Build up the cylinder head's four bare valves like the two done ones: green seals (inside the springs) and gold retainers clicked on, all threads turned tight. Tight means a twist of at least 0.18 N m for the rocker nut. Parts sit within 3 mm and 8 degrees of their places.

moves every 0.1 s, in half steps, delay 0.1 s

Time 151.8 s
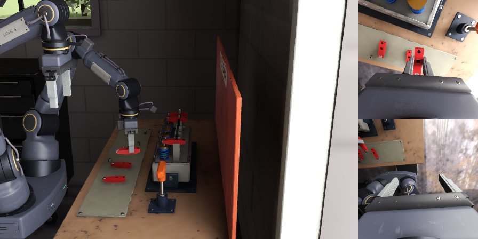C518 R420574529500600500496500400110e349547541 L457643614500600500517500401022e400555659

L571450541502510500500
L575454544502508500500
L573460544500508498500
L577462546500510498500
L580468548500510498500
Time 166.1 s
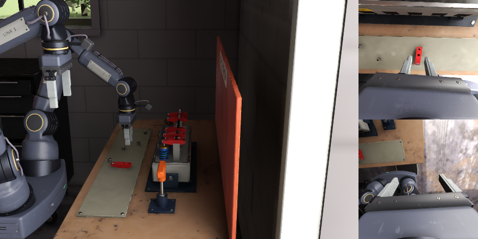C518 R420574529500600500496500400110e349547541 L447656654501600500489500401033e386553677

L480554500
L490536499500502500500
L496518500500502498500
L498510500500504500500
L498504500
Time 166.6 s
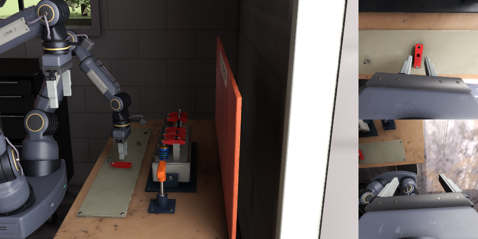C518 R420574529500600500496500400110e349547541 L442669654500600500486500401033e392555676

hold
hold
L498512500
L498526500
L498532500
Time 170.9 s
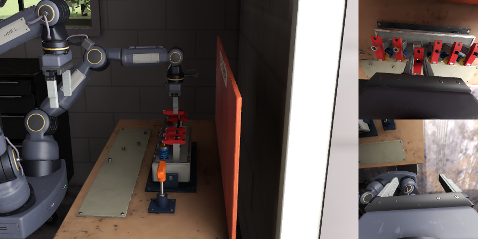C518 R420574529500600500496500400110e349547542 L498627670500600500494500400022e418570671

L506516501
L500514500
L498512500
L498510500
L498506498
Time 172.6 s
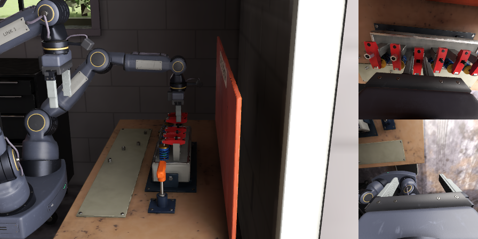C518 R420574529500600500496500400110e349547542 L500636671500600500495500400022e421572672

L496518500
L498510500
L498502500
hold
hold
L498500500500500500510
L498500500500500500507
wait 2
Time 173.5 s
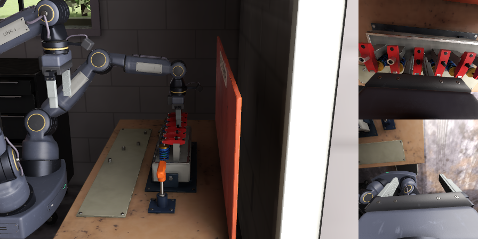C518 R420574529500600500496500400110e349547542 L500640671500600500495500400022e421573672

hold
hold
L498492498
L498478498
L498460498
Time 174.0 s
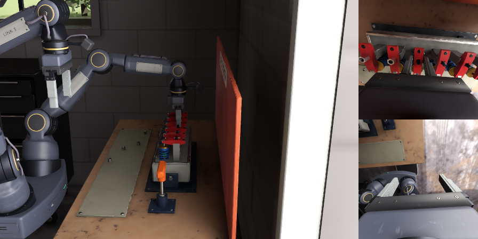C518 R420574529500600500496500400110e349547542 L500639670500600500495500400029e421573672

L496442500
L485436512500492500500
L463442532500480500500
L443468550500464500496
L429498566500446500500
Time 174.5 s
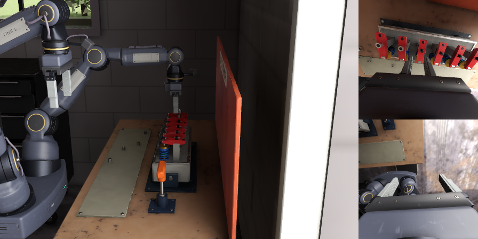C518 R420574529500600500496500400110e349547542 L495625675501600500505500400029e418570672

L425524569500436502500
L427536566500434502500
L427546566500432500500
L430550562500434500500
L432554562500432500500
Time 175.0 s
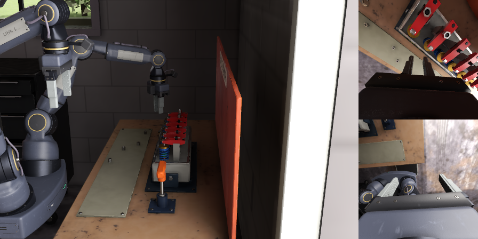C518 R420574529500600500496500400110e349547541 L476634692500600500560500420025e402560679

L436556559500432500500
L436564557500432500500
L441568553500434500500
L445574548500434500500
L452580543500434500500
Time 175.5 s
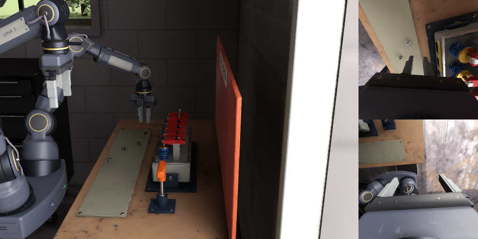C518 R420574529500600500496500400110e349547541 L460651708500600500595500470025e394558682

L461578534500434500500
L472568523500432500500
L485550510502440500500e521514506
L492532503502452500500
L496518500500466500500
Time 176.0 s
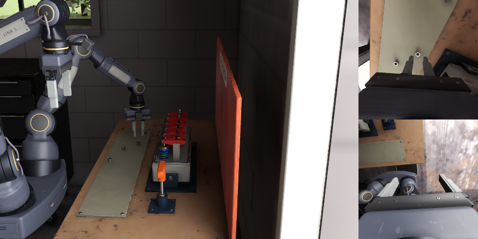C518 R420574529500600500496500400110e349547541 L453669714500600500596500528025e399561684

L498510500500478500500
L498504500500488500500
L498500498
hold
hold
hold
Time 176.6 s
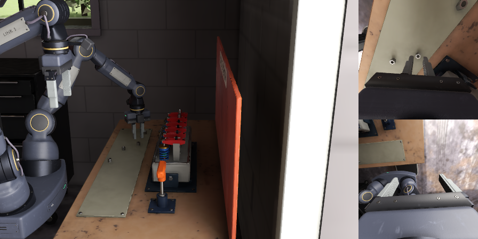C518 R420574529500600500496500400110e349547541 L453671715500600500591500542025e401562684

hold
hold
L498498498
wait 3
L498512498
L498524498
L498530498
L498528500
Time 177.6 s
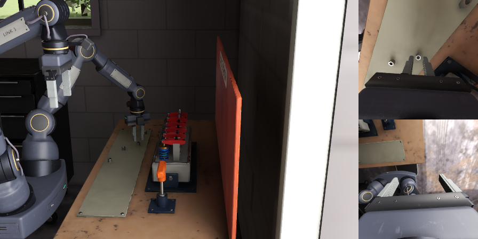C518 R420574529500600500496500400110e349547541 L453675714500600500591500542025e402563684

L498522500
L498512498
L498504498
hold
L498498500500500498475
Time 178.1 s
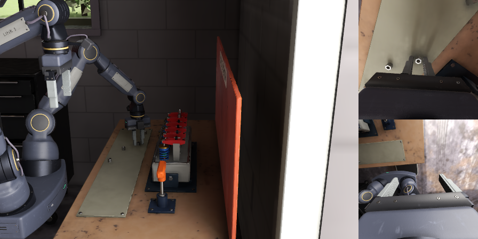C518 R420574529500600500496500400110e349547541 L453679714500600500591500542025e405565685

hold
hold
hold
hold
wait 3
L500486498
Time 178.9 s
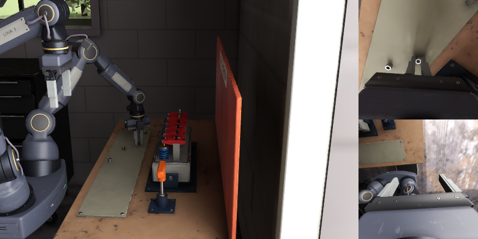C518 R420574529500600500496500400110e349547541 L452679714500600500591500541014e405565685

L500470498
L500450498
L502432496500498500500
L511418487500488500500
L521412476500478502500
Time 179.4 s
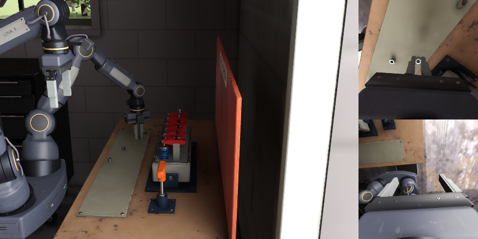C518 R420574529500600500496500400110e349547541 L453669714501600500591499542014e400561683

L533414466500472502500
L544416457500470500500
L549428450500470500500
L554432446500470500500
L558438443500470500500
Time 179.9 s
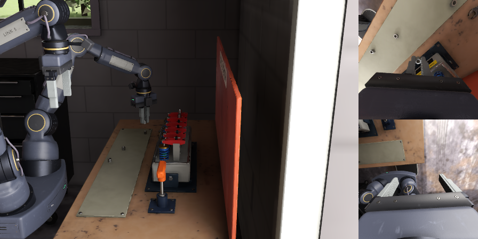C518 R420574529500600500496500400110e349547541 L463648705500600500578500563014e397557677

L558444441500472500500
L562452439500472500500
L566454437500470498500
L567460434500470498500
L567466432500470500500
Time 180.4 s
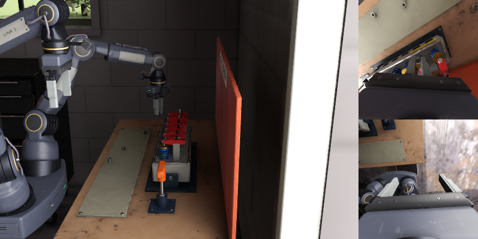C518 R420574529500600500496500400110e349547541 L480633689500600500558500581014e405559669

L566474437500472500500
L560482441500472498500
L549496450500470498500
L536506464500470500500
L522512480500472500500
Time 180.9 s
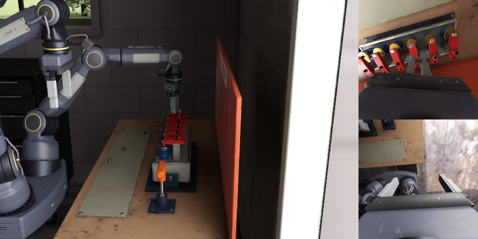C518 R420574529500600500496500400110e349547542 L496628673500600500534500594014e419568660

L509512491500474500500
L500506496500478498500
L498502500500486498500
L496500502500492500500
hold
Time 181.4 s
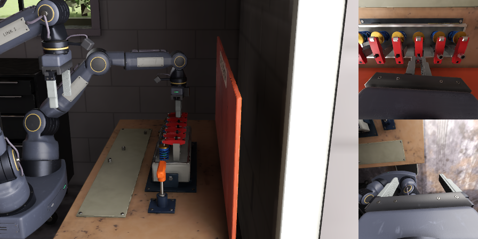C518 R420574529500600500496500400110e349547542 L500630670500600500513500599014e422570657

hold
hold
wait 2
L498502500
L498506500
L498508500
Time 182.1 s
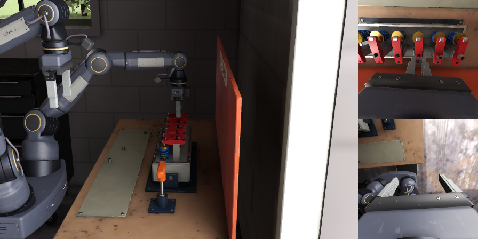C518 R420574529500600500496500400110e349547542 L500631670500600500512500599014e422571657

L498508498
L498506498
L498504500500502500500
L498504500500516500500
L498504500500534500500
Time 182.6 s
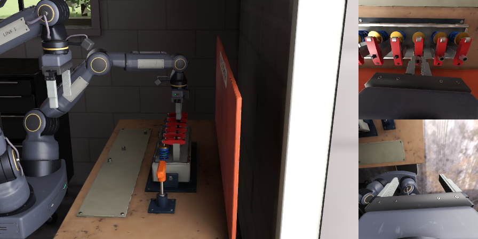C518 R420574529500600500496500400110e349547542 L500633670500600500514500599014e423571657

L496504500500560498500
L496506500500580498500
L498506500500592500500
L498504500500588500500
L498502500500556500500
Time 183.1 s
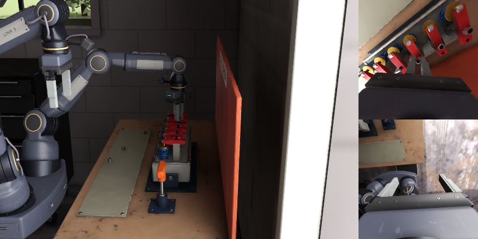C518 R420574529500600500496500400110e349547542 L500635670500600500571500571014e422570660

L498500498500522500500
L498498498
hold
L498498498500506500500
L498498498500538500500
L498498498500576500500
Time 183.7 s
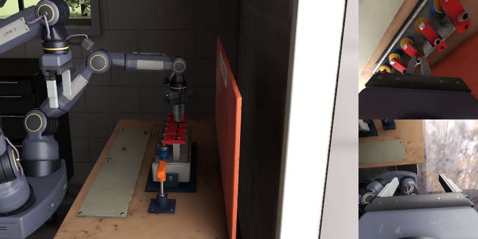C518 R420574529500600500496500400110e349547542 L500635670500600500583500556014e422571661

L498500498500598500500
L498500498500606500500
L498500498500608500500
L498502498500608500500
L498502498500610500500
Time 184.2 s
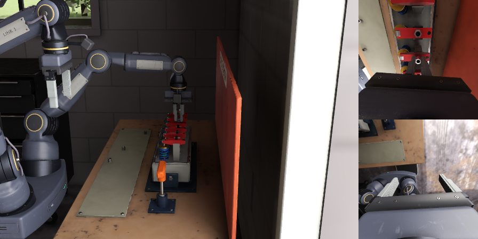C518 R420574529500600500496500400110e349547542 L500635670500600500597500476014e422571665

L498502498500610500500
L498502498500610500500
L498502498500610500500
L498500498500610500500
L498500498500610500500
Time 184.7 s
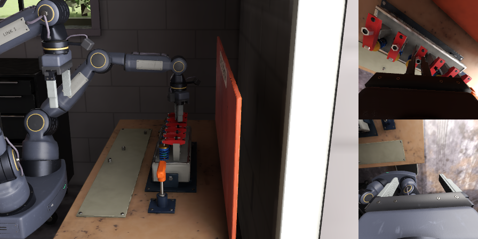C518 R420574529500600500496500400110e349547541 L500635670500600500532500405014e422572669

L498500498500610500500
L498500498500610500500
L498500498500612500500
L498500498500610500500e498510522
L498500498500608500500
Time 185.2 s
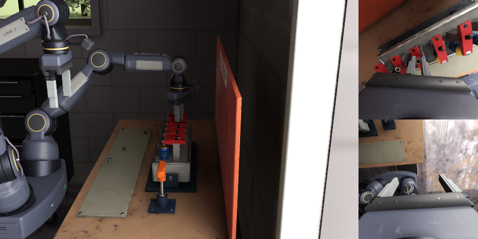C518 R420574529500600500496500400110e349547541 L500635670500600500436500423014e422574673

L498500498500610500500
L498500498500610500500
L498500498500610500500
L498500498500608500500
L498500498500608500500
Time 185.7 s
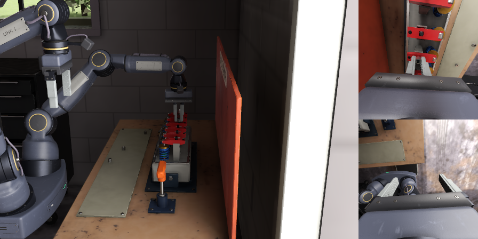C518 R420574529500600500496500400110e349547542 L500635670500600500401500512014e422576678

L498500498500610500500
L498500498500610500500
L498500498500608500500
L498500498500604500510
L498500498500586500508
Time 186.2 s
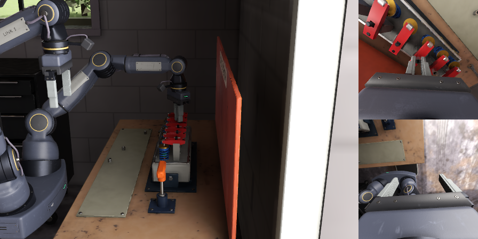C518 R420574529500600500496500400110e349547541 L500636670500600500456500590014e422578681

L498500498500560500500
L498500498500532500500
hold
hold
hold
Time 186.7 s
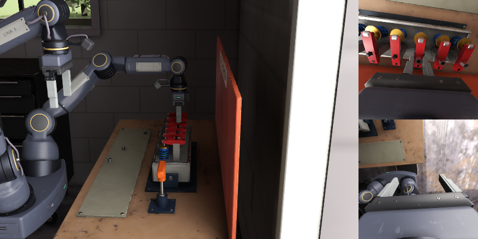C518 R420574529500600500496500400110e349547542 L500636670500600500502500600022e422579682

hold
hold
L498498500500460500500
L498498500500420500500
L498498500500398500500
L498496498500392500500
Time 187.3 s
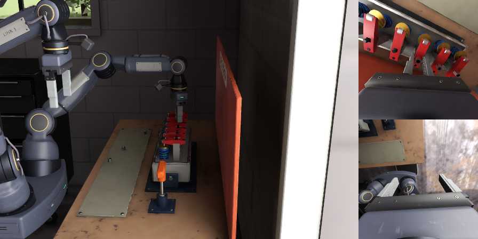C518 R420574529500600500496500400110e349547542 L500636670500600500465500594022e422578681

L498498500500388500500
L498498500500388498500
L498498500500388500500
L496498498500386500500
L498498498500388500500
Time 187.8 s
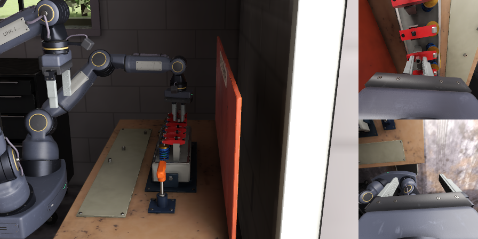C518 R420574529500600500496500400110e349547542 L500636670500600500402500520022e422576678

L498498500500386500500e501498492
L498498500500388500500
L496500500500388500500
L498498498500388500500
L498498498500388500500
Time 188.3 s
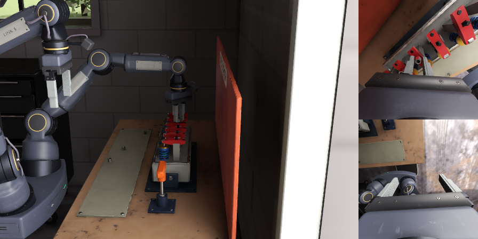C518 R420574529500600500496500400110e349547542 L500636670500600500433500426022e421574675

L498498500500388500500
L498498500500388500500
L498498500500388500500
L498498500500388500500
L496498500500386500500
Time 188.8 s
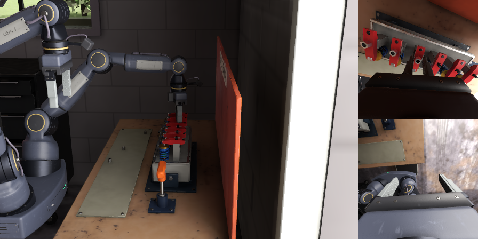C518 R420574529500600500496500400110e349547542 L500636670500600500529500404022e421573670

L496498498500386500500
L498498500500386500500
L498498500500388500500
L498498500500388500500
L498498498500388500500
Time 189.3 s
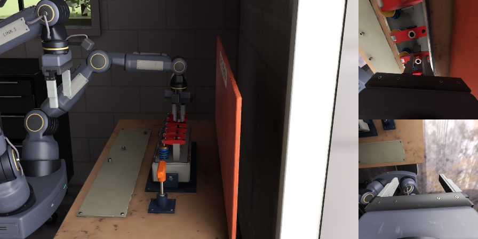C518 R420574529500600500496500400110e349547542 L500635670500600500597500475022e422571666

L498500500500386500500
L498500500500388500500
L496498500500386500500
L498498498502388498500
L498498500502388500500
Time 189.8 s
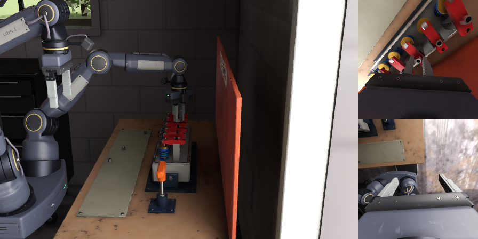C518 R420574529500600500496500400110e349547542 L500635670500600500571500571022e422571661

L498498500500394500478
L498498500500416500500
L496500498500442500500
L496500500500470500500
L498498498500490500500
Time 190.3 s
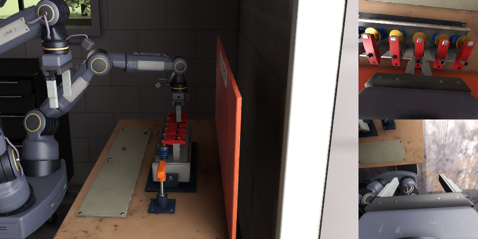C518 R420574529500600500496500400110e349547542 L500635670500600500503500600015e423571657

hold
hold
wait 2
L496500498500540500500
L496500498500580500500
L496500498498602500500
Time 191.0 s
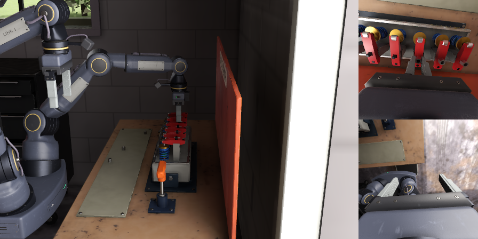C518 R420574529500600500496500400110e349547542 L500636670500600501511499599015e423571657

L496500498498608500500
L498500498500614500500
L498500500500614500500
L498500500498612500500
L498500500500610502500
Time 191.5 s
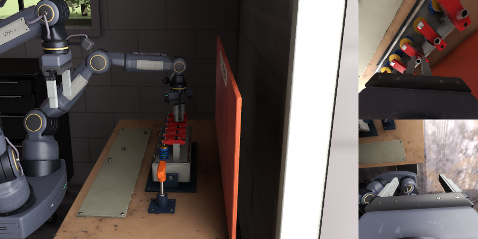C518 R420574529500600500496500400110e349547542 L500636670500600500589499545014e422571662

L498500500500614500500e501506526
L498500500500612500500
L498500500500614500500
L498500500500614500500
L498500500500612500500
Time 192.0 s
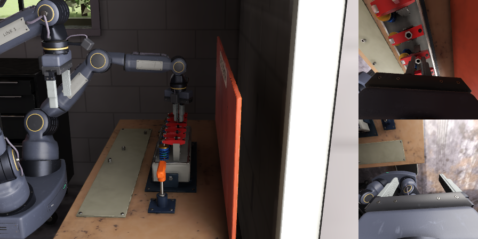C518 R420574529500600500496500400110e349547541 L500636670500600500585500447014e421572667

L498500500500612500500
L498500500500614500500
L498500498500612500500
L498500498500614500500
L498500498500612500500
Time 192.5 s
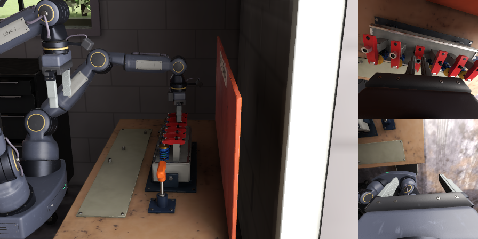C518 R420574529500600500496500400110e349547541 L500636670500600500498500400014e421573672

L498500498500612500500
L498500498500612500500
L498500498500614500500
L498500498500610500500
L498500498500610500500
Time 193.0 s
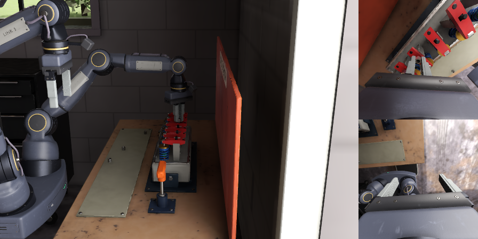C518 R420574529500600500496500400110e349547541 L500636670500600500413500451014e422575675

L498500498500614498500
L498500498500612498500
L498500498500614500500
L498500498500614500500
L498500498500612500500
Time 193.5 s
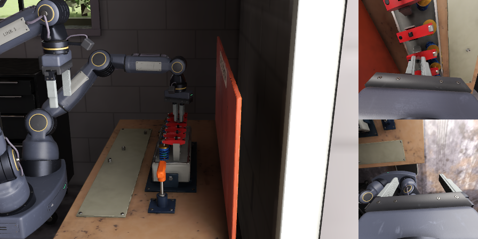C518 R420574529500600500496500400110e349547542 L500636670500600500412500548014e422576679

L498500498500610500500
L498500498500608500510
L498500498500586500508
L498500498500558500500
L498500498500532500500
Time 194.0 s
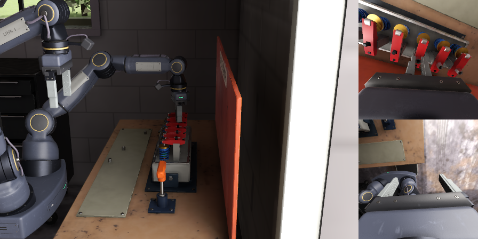C518 R420574529500600500496500400110e349547541 L500636670500600500487500599014e422578682

hold
hold
hold
hold
hold
